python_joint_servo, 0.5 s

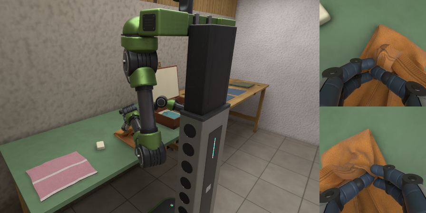R joints -33 -26 132 12 -50 134, 391 -44 89, 50 -1 -87, -35 -92 -19, 0, tips 0 -6 142, 12 5 144, -12 7 144. L joints -25 -28 133 21 -52 123, 397 74 88, 50 1 -87, 34 -92 19, 0, tips 0 6 141, 12 -5 144, -12 -5 144. Torso joints 620. Base. Camera -518 743 665, 64 -69 -35, -73 -68 2
right.servo_j([-0.580, -0.455, 2.312, 0.202, -0.873, 2.334])
right.gripper.move(0.000)
right.move_thumb(0.000, -0.006, 0.142)
right.move_index(0.012, 0.005, 0.144)
right.move_middle(-0.012, 0.007, 0.144)
left.servo_j([-0.433, -0.482, 2.326, 0.363, -0.908, 2.142])
left.gripper.move(0.000)
left.move_thumb(0.000, 0.006, 0.141)
left.move_index(0.012, -0.005, 0.144)
left.move_middle(-0.012, -0.005, 0.144)
torso.move(0.620)
base.move(0.000, 0.000, 0.000)

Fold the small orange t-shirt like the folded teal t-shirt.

right.servo_j([-0.822, -0.645, 2.316, -0.012, -0.644, 2.440])
right.move_thumb(0.000, 0.016, 0.128)
right.move_index(0.012, -0.011, 0.134)
right.move_middle(-0.012, -0.011, 0.135)
left.servo_j([-0.615, -0.702, 2.336, 0.265, -0.631, 2.112])
left.move_thumb(0.000, -0.016, 0.128)
left.move_index(0.012, 0.012, 0.134)
left.move_middle(-0.012, 0.012, 0.135)
